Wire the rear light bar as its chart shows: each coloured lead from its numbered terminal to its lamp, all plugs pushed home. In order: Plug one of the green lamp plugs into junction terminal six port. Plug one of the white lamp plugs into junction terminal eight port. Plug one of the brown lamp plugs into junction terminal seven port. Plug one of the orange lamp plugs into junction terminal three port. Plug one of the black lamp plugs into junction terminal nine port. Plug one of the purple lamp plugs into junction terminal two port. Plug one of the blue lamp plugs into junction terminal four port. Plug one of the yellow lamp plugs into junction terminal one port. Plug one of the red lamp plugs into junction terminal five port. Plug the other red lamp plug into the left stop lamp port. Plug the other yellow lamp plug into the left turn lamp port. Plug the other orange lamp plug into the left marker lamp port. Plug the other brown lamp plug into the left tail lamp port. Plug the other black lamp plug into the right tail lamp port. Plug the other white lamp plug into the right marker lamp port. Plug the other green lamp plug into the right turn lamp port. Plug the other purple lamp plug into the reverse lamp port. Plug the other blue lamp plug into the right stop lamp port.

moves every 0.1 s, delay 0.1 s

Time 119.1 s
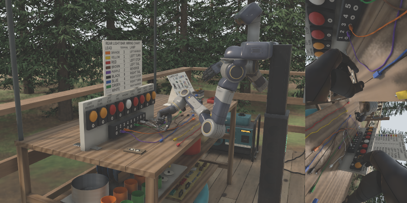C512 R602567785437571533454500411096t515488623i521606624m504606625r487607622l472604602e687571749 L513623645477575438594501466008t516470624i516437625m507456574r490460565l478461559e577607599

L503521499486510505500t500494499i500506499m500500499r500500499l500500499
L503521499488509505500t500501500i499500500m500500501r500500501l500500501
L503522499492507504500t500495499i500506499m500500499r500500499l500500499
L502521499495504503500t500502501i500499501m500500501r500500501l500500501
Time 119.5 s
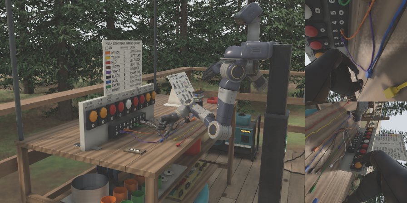C512 R602567785437571533454500411096t515488623i521606624m504606625r487607622l472604602e687571749 L514632644465563430589500455004t515467623i516440625m506456574r490460565l478461559e586609597

L501517499498502501500t500497499i500504499m500500499r500500499l501500500
L500511499t500502501i500497501m500500501r500500501l500500501
L501506499
Li499496501
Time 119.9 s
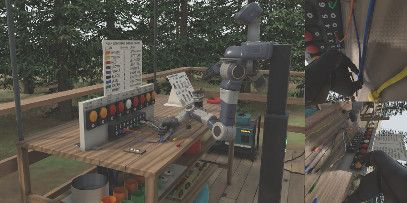C512 R602567785437571533454500411096t515488623i521606624m504606625r487607622l472604602e687571749 L514636644464561430589500454005t515468624i516440625m507457574r490460566l478461559e589609597

hold
Lt499495500i500503500
Lt500495500
Lt500495500i501504500
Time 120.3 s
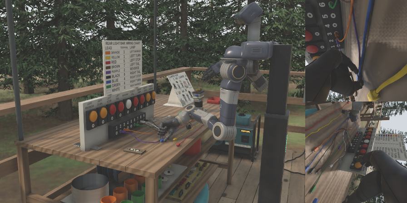C512 R602567785437571533454500411096t515488623i521606624m504606625r487607622l472604602e687571749 L514636644464562430589500454003t515466624i515440626m506456574r490460566l478461560e589609598

Lt500499500i500501500
Lt501494498i501507498m500500499r500500499l501500499
Lt501488496i502512496m500500497r500500497l501500497
L500501498t502485495i503516495
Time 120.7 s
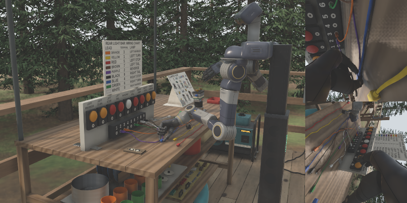C512 R602567785437571533454500411096t515488623i521606624m504606625r487607622l472604602e687571749 L514636644464562430589500454001t515464624i516441625m507456573r490460565l479461558e589609597

Lm500500497r500500497
Lm500500497r500500497l501500498
Lm500500497r500500497l501500498
Lt501485495m500500497r500500497l501500498
Li502515494m500500497r500500497l500500498
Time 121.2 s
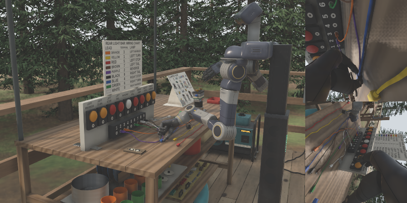C512 R602567785437571533454500411096t515488623i521606624m504606625r487607622l472604602e687571749 L514636644464562430589500454000t515464624i516442626m507456569r490460561l479461555e589609598

hold
L501495498m500500497r500499497l500500498
L501486498
L501477498499504500500
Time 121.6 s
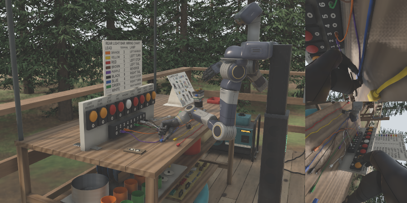C512 R602567785437571533454500411096t515488623i521606624m504606625r487607622l472604602e687571749 L514634644464562430589500454000t515464624i516442625m507456565r491460558l479461553e588609597

L502472499498512499500t502485495m500499498r499499499l500499499
L499472501497519499500
L491475504496522499500
L484482508495524500500m500500499r500499499l500499499
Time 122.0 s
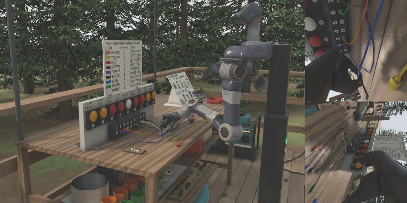C512 R602567785437571533454500411096t515488623i521606624m504606625r487607622l472604602e687571749 L513623645452560437578497437001t515464624i516442625m507455564r490459557l479460552e604610602

L479490511496524500500
L477495512496524499500
L476497512496524499500
L477499512496524499500
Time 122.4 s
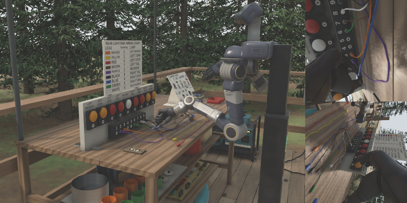C512 R602567785437571533454500411096t515488623i521606624m504606625r487607622l472604602e687571749 L503619651432557454550491414001t515464624i516442625m507455563r490458556l478459551e601610601

L477500513496524499500
L477500513496524498500
L476501513496524498500
L476503513497525498500
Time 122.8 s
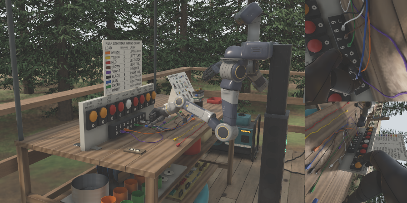C512 R602567785437571533454500411096t515488623i521606624m504606625r487607622l472604602e687571749 L491619659420556480513483402001t515464624i516442625m507455563r490458556l478459551e584608593

L476504513497525498500
L477506513496524498500
L478509513496524498500
L481513512496523498500
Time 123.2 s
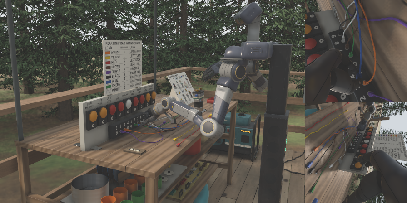C512 R602567785437571533454500411096t515488623i521606624m504606625r487607622l472604602e687571749 L482621666418557503481478404001t515464624i516442625m507455563r490458556l478459551e563598583

L483517510496522499500
L486515509498516499500
L488508508499508499500
L492503505
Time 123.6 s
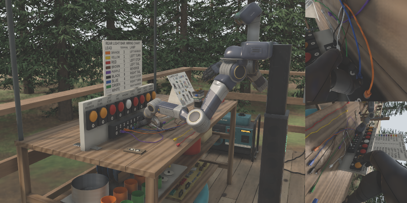C512 R602567785437571533454500411096t515488623i521606624m504606625r487607622l472604602e687571749 L474627672423559522456474414001t515464624i516442625m507455563r490458556l478459551e551590583

L497501501500500500500
L500500499
hold
hold
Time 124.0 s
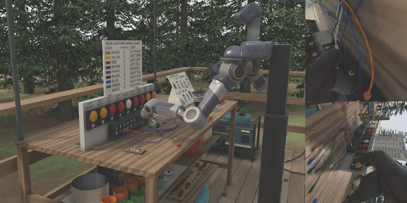C512 R602567785437571533454500411096t515488623i521606624m504606625r487607622l472604602e687571749 L473628673423559522456474414001t515464624i516442625m507455563r490458556l478459551e550590584

L500500499
L497500501
L494499503
L493499504
L494499503
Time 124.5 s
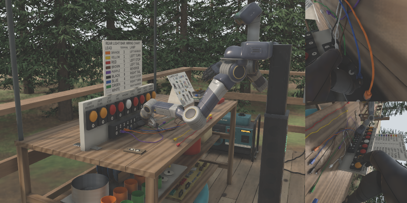C512 R602567785437571533454500411096t515488623i521606624m504606625r487607622l472604602e687571749 L471628674423560522456474414001t515464624i516442625m507455563r490458556l478459551e548588585

L496499501
hold
hold
hold
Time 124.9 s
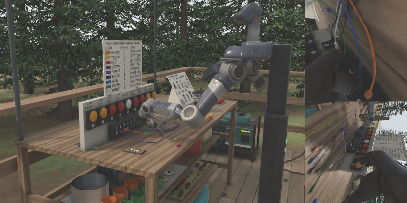C512 R602567785437571533454500411096t515488623i521606624m504606625r487607622l472604602e687571749 L470628675423560522456474414001t515464624i516442625m507455563r490458556l478459551e548588586

Lt501482493i503517493r500499500
L498500499t503473488i505526487
L497499499t503470486i506529485
L496499499
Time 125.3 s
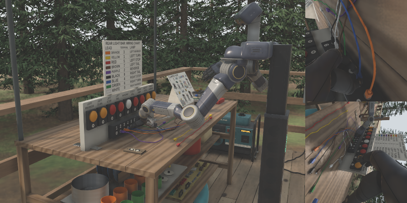C512 R602567785437571533454500411096t515488623i521606624m504606625r487607622l472604602e687571749 L469628675423560522455474414000t515464624i516442625m507455563r490457556l478459551e547588586

L495499500l500499500
L494499500
hold
hold
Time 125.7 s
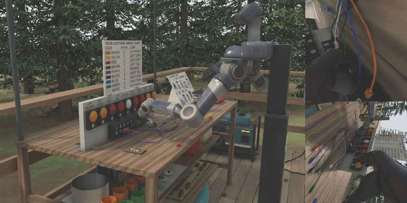C512 R602567785437571533454500411096t515488623i521606624m504606625r487607622l472604602e687571749 L469628675423560522455474414000t515463624i516442625m507455563r490457556l478458551e547587587

L495499499
L494499499
L493499499
L492498499
L491498500
